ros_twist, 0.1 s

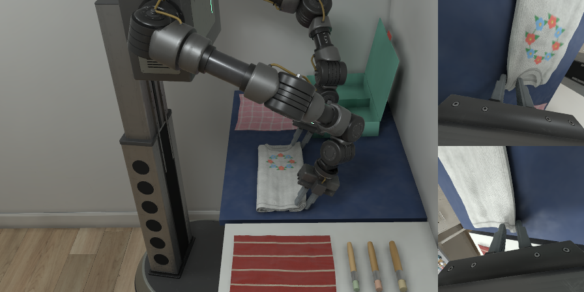R 443 -221 28, -45 -8 -89, 88 15 -46, 22. L 394 77 30, -41 -7 -91, -90 -14 42, 22. Base. Camera 579 -1413 1093, -25 78 -57, 97 24 -9

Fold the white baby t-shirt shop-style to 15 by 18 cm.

right_twist: {linear: {x: -0.002, y: 0.000, z: 0.014}, angular: {x: 0.00, y: 0.00, z: 0.00}}
right_gripper: {position: 0.022}
left_twist: {linear: {x: -0.001, y: 0.000, z: 0.014}, angular: {x: 0.00, y: 0.00, z: 0.00}}
left_gripper: {position: 0.022}
cmd_vel: {linear: {x: 0.000, y: 0.000}, angular: {z: 0.00}}
